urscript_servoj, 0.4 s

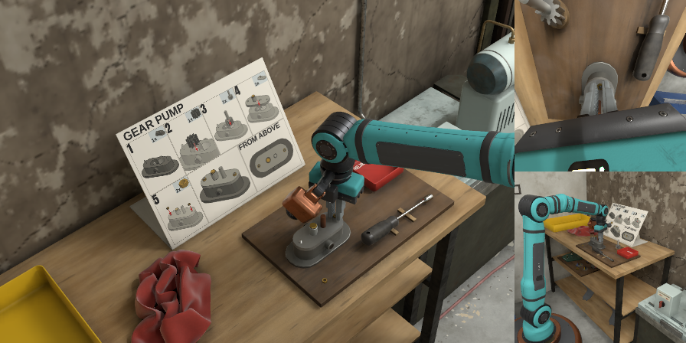R joints 3 4 102 0 74 -94, 687 -37 79, 0 0 -100, -100 -1 0, 9. Camera 241 895 1190, 42 -60 -69, -85 -52 -7
servoj([0.0593, 0.0638, 1.7815, -0.0013, 1.2897, -1.6446])
rq_move(234)

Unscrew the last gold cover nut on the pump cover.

servoj([0.0591, 0.0654, 1.7799, -0.0030, 1.2958, -2.7192])
rq_move(254)
